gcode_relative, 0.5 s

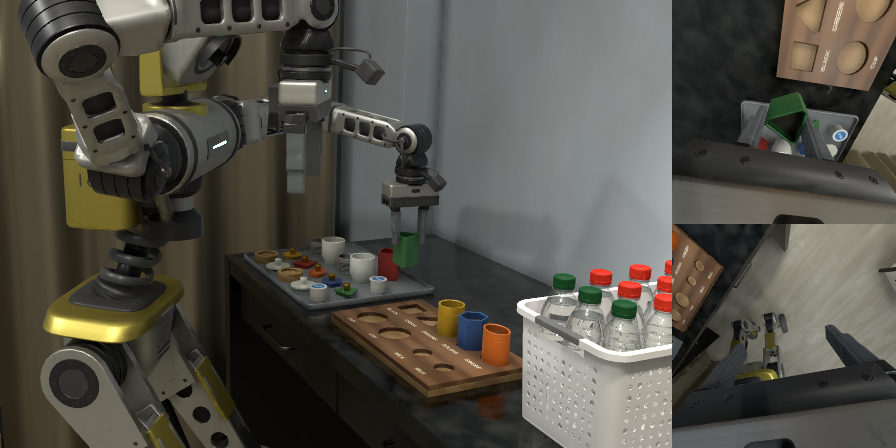R 304 -265 391, 0 0 -100, 0 -100 0, 110. L 407 377 148, 0 1 -100, -88 -48 0, 46. Base. Camera 485 -1259 576, -14 96 -24, 99 14 2

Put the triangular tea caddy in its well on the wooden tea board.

T2 G91 G1 X46.8 Y-100.9 Z-12.3 A0.0 B-0.2 C2.4 S41.5
